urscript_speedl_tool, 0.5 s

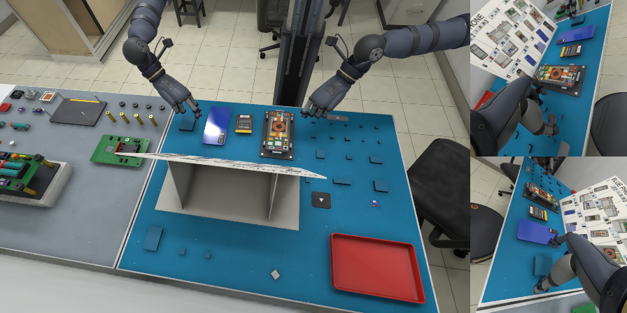R -203 587 527, 1 100 0, 84 -1 -55, 94, tips 15 -8 124, 24 101 126, 6 102 125, -10 40 66, -21 39 60. L 225 582 490, -4 100 8, 81 -2 59, 29, tips 16 -17 107, 16 -78 108, 6 -44 74, -10 -40 66, -22 -39 60. Base. Camera 649, -5 87 49, 100 5 0

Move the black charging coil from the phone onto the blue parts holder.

speedl(in_tool([0.000, 0.000, 0.000, 0.00, 0.00, 0.00]), a=5) # right
rq_move(4) # right
set_thumb([0.000, 0.000, 0.000]) # right
set_index([0.000, 0.000, 0.000]) # right
set_middle([0.000, 0.000, 0.000]) # right
set_ring([0.000, 0.000, 0.000]) # right
set_little([0.000, 0.000, 0.000]) # right
speedl(in_tool([0.038, -0.097, 0.003, -0.06, -0.01, 0.69]), a=5) # left
rq_move(178) # left
set_thumb([0.000, 0.000, 0.000]) # left
set_index([0.000, 0.000, 0.000]) # left
set_middle([0.000, 0.000, 0.000]) # left
set_ring([0.000, 0.000, 0.000]) # left
set_little([0.000, 0.000, 0.000]) # left
set_base([0.000, 0.000, 0.000])
